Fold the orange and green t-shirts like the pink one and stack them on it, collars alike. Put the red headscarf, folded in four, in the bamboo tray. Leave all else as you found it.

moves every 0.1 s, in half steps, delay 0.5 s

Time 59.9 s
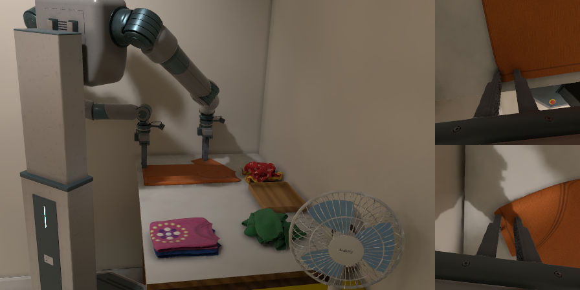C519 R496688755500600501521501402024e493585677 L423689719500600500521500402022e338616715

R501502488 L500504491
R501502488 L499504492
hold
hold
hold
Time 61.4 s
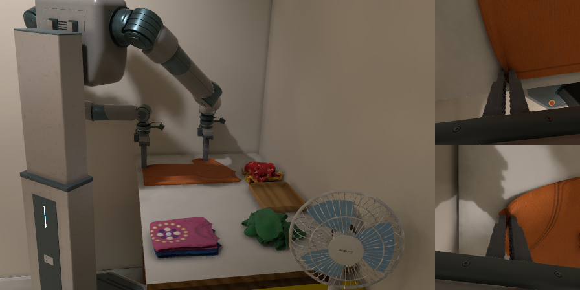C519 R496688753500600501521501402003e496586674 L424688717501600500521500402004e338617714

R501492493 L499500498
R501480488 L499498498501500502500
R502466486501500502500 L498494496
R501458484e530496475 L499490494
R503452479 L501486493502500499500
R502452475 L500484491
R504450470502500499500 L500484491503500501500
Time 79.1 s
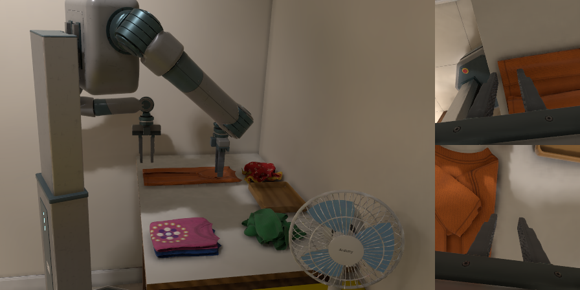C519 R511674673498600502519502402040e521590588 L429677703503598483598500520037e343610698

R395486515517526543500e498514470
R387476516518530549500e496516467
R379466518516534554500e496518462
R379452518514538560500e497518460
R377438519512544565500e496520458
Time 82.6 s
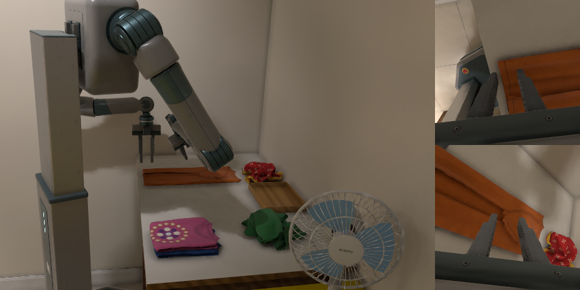C519 R479660681514580559585460535040e504611564 L429677703503598483598500520037e343610698

R464506435467514515500e492502517
R469502442473510512500e493502514
R474500448476510509500e494502511
R478500457481506506500
R482498466485506505500
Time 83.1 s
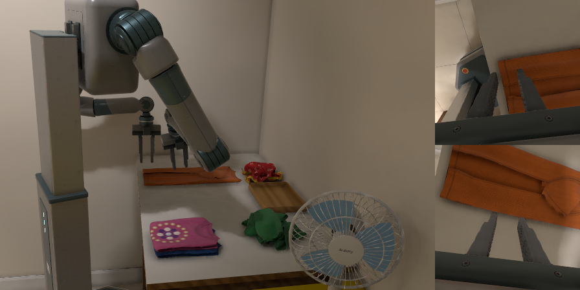C519 R469666663504595530596487527040e502612567 L429677703503598483598500520037e343610698

R487498475489504505500
R493498484493502503500
hold
hold
R499498498
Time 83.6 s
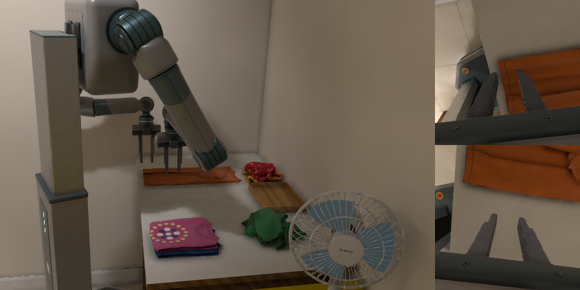C519 R463667653499599513598498521040e500613568 L429677703503598483598500520037e343610698

hold
hold
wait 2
R500500496
R501500493
hold
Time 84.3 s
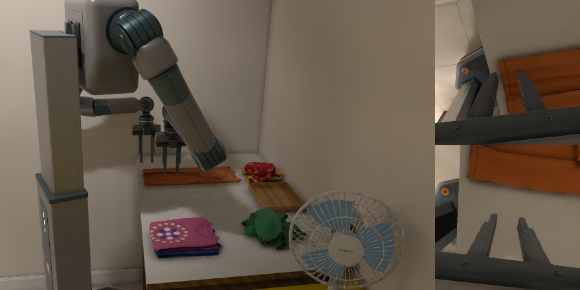C519 R462666651498599510598500521040e500613569 L429677703503598483598500520037e343610698

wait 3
R478508514 L501500497
R456520529 L502502495
R439528539 L502504495
R437528540 L503506497
R440526538 L503506497
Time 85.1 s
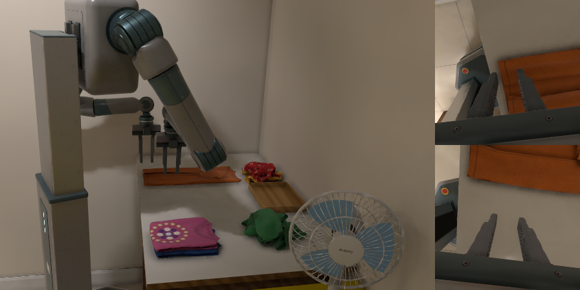C519 R462667651498599510598500521040e500613568 L429677703503598483598500520037e343610698

R445526534 L505506496
R451524531 L502506495
R454524530500500500497 L502508495
R457522526 L500508496
R462524524 L501510497
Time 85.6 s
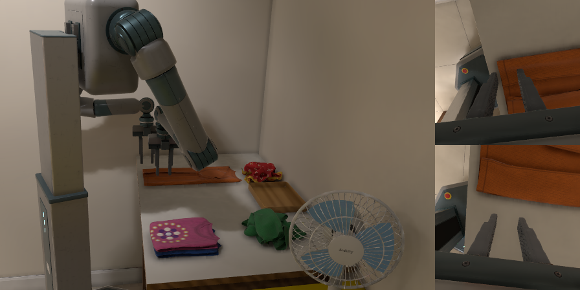C519 R451672658498599510598500521040e491616577 L429678703503598483598500520037e344611698

R469522519 L501508497
R475522513 L501510497500498500500
R482520508 L500510496
R489520505 L500510496
R493518503 L500510496
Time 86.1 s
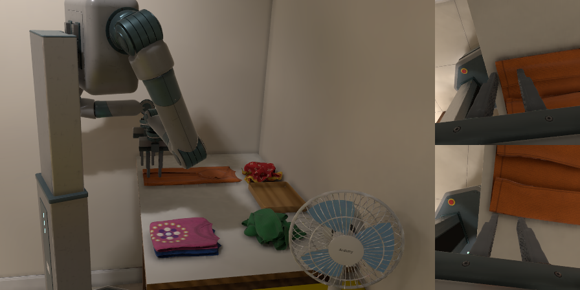C519 R441678665498600509598500521037e482617584 L430680702503598483598500520037e344611697

R496518502 L501512497
R497516499 L501512497
R498516496e504498498 L499514498
R498516496 L499514498
R501514497 L499516498
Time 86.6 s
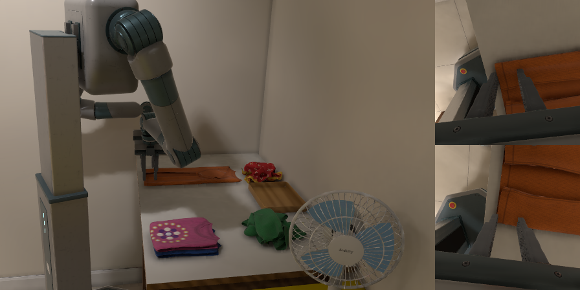C519 R438683668498600509598500521037e478618586 L430683702503598483598500521037e345612696

R501514497500500500497 L499516498
R499512498502500499509 L500516500502500499497
R499510498 L499510498502500499490
hold
L497504499500500500509
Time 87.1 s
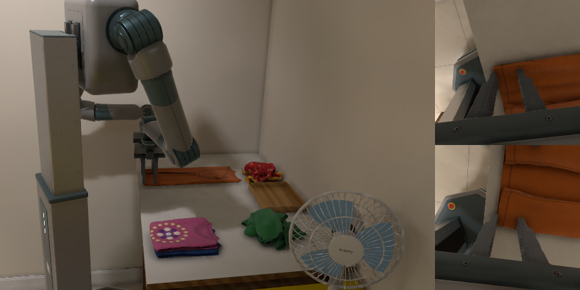C519 R437687668498600510598500521037e478618586 L430686702503598483598500521037e345612695

hold
hold
hold
hold
R501504497 L499504498
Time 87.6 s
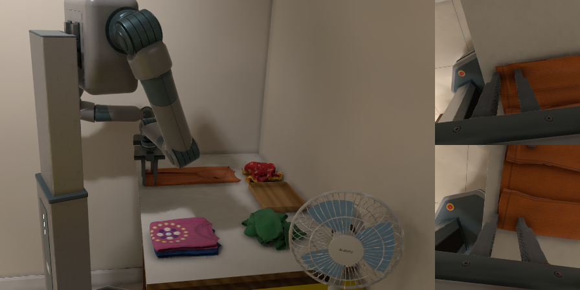C519 R437688668498599511598499520035e478618586 L430688702504599483598500521034e345613695

R504504498498500501497 L502504499501500502497
R505504498 L504504498
R505504498500500500496 L506504499500500500494
R506504499
R505504498500500500495 L504504498500500500497
R508504499 L506504499
R508502499500500500496 L506504499500500500495
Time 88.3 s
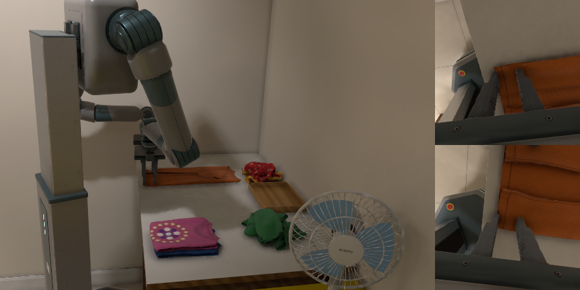C519 R438688668498599510598500521033e478618586 L431688702503599483598500521033e346613695

R510502498 L506504499
R508502499500500500496 L504504498500500500496
R508504499 L505504498
R508504499500500500496 L505504498500500500495
L505504498
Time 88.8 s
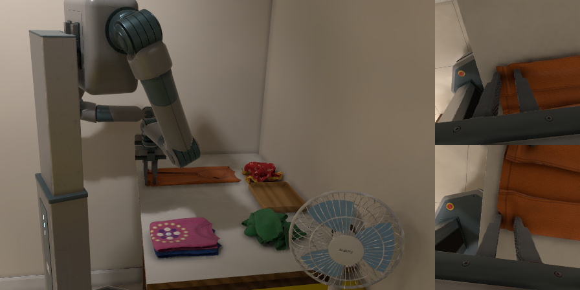C519 R439688668498599510598500521021e478618586 L432688703503599483598500521021e347613695

R508502499 L505502498
hold
R505502498500502500496 L503504497500500500497
L501504497500500500497
hold
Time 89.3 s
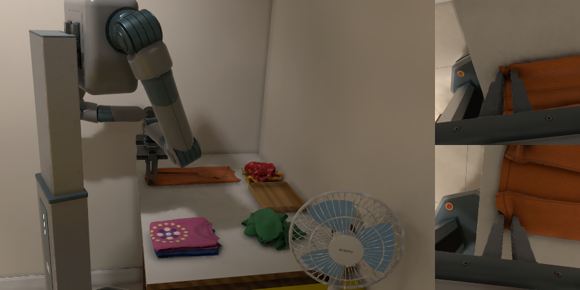C519 R440688668498599510598500521014e479618586 L433688703503599484598500521013e349614695

hold
R503504497500500500495 L500502496499500498495
R503504497500500500495 L500502496500500500495
hold
hold
hold
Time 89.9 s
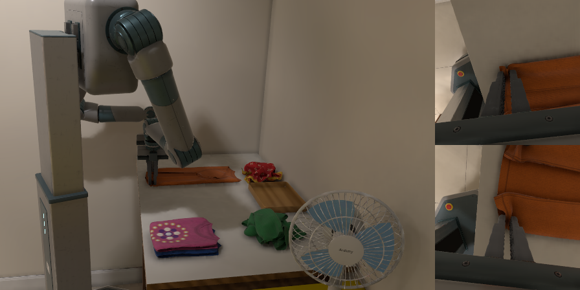C519 R441688669498599510598500520010e480618586 L434688703503599484598500521010e349614695

R501502497500500500490 L498502496499500498490
hold
hold
hold
hold
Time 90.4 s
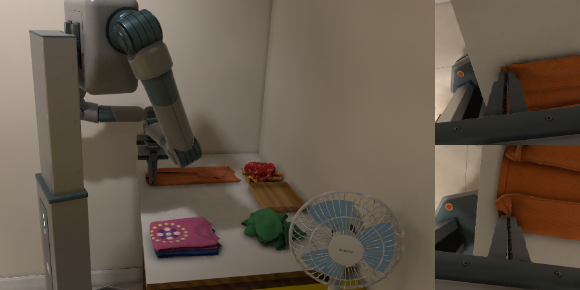C519 R441688669498599510598500520004e480618585 L434688703503599484598500521005e349614695

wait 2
R505492498501500497500 L503492497
R508482499500500496500 L505482498501500497500e498496510
R513472499501500493500 L511472499500500496500
R513466500501500493500 L513466500501500493500
R515462500501500493500 L516460501501500493500
R518460501501500493500 L516458501503500492500
